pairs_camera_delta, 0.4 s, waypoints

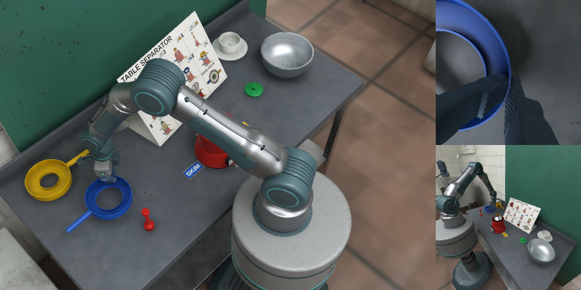R -358 109 1626, 0 57 82, -1 -82 57, 3. Base. Camera 1442, 0 -57 -82

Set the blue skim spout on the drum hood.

position x=+93 y=-102 z=-46 rotation rx=+0.0 ry=+0.3 rz=+0.4 grip=-3 | base forward=+0 left=+0 turn_left=+0.0
